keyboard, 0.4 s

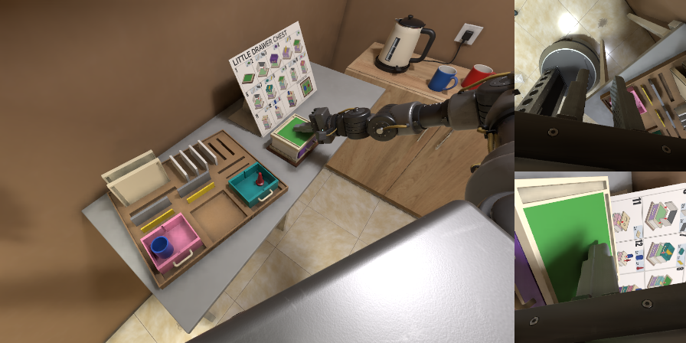R 143 551 619, -72 50 48, -42 -86 27, 0. L -496 295 81, 0 100 1, 9 -1 100, 26. Base. Camera 643, 0 79 61, 100 0 0

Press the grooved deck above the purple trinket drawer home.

R> a1 r8
